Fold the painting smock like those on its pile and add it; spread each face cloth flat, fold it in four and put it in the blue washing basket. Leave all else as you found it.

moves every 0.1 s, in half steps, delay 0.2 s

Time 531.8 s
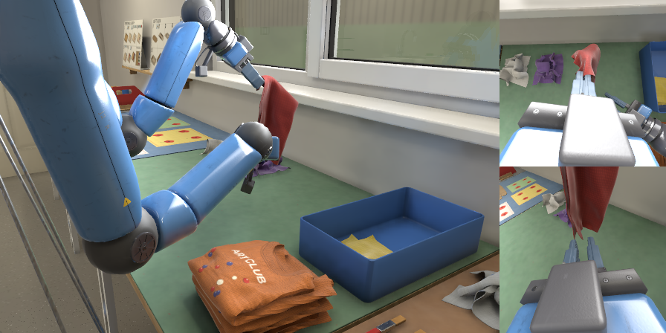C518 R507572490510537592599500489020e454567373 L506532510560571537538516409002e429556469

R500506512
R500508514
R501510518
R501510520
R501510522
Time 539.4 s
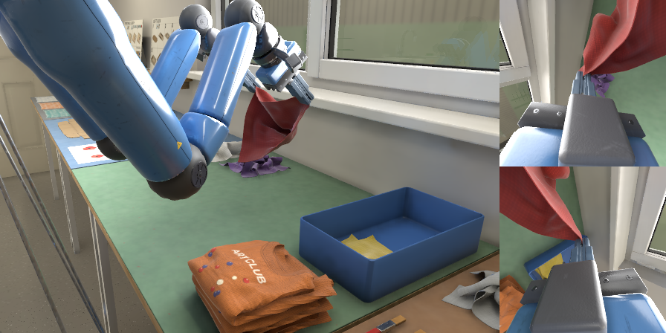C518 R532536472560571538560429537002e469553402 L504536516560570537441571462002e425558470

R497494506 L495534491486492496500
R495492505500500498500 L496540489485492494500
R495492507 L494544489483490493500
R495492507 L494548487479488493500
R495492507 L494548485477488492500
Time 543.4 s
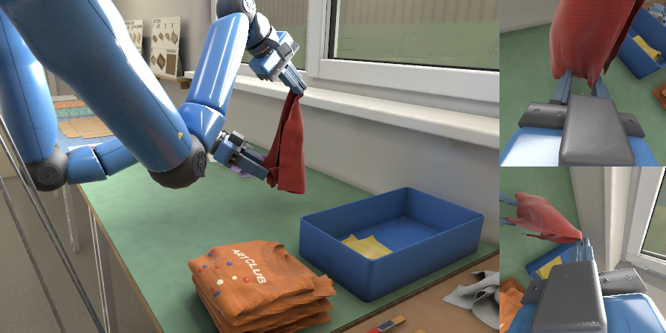C518 R529531477561570538559428537002e468550407 L511583484586550490488500401040e392569452

hold
hold
hold
hold
hold
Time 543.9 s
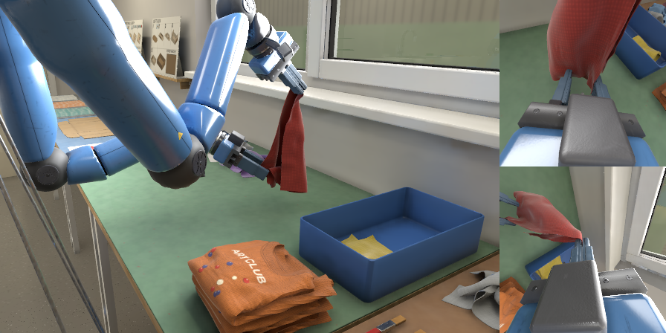C518 R529531477561570538559428537002e468550407 L511583484586550490488500401040e392569452

hold
hold
hold
hold
hold
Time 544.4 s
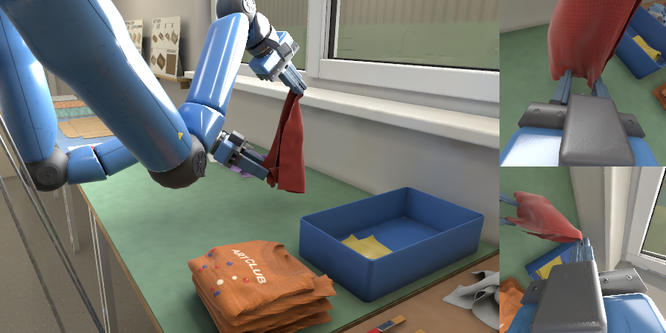C518 R529531477561570538559428537002e468550407 L511583484586550490488500401040e392569452

hold
hold
hold
hold
hold
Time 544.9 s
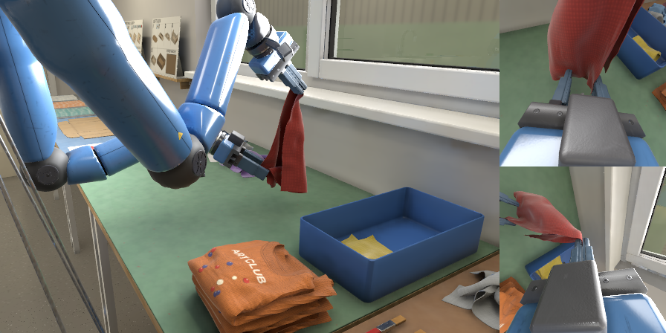C518 R529531477561570538559428537002e468550407 L511583484586550490488500401040e392569452

hold
hold
hold
hold
hold
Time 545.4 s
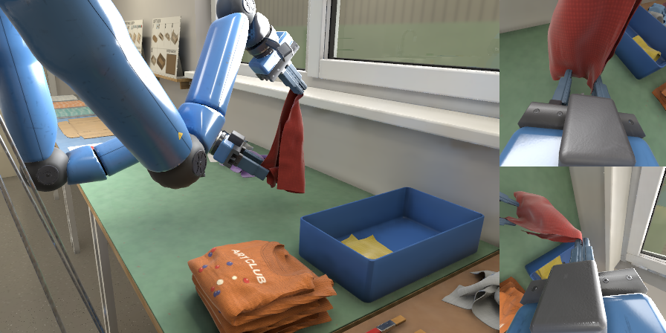C518 R529531477561570538559428537002e468550407 L511583484586550490488500401040e392569452

hold
hold
hold
hold
hold
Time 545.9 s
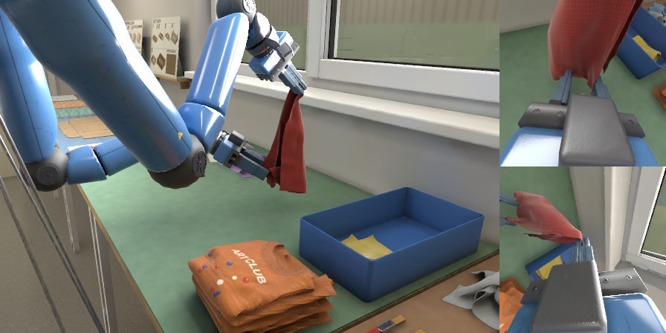C518 R529531477561570538559428537002e468550407 L511583484586550490488500401040e392569452

hold
hold
hold
hold
hold
hold
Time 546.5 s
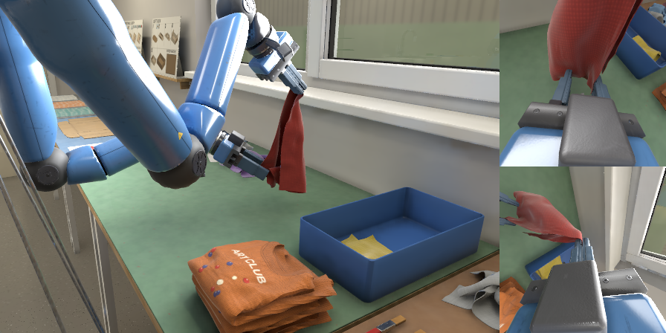C518 R529531477561570538559428537002e468550407 L511583484586550490488500401040e392569452

hold
hold
hold
hold
hold
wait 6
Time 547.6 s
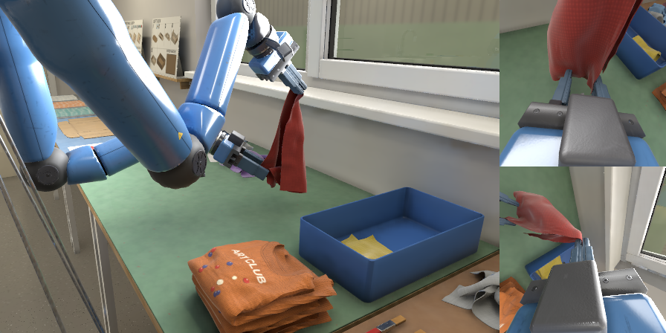C518 R529531477561570538559428537002e468550407 L511583484586550490488500401040e392569452

hold
hold
hold
hold
hold
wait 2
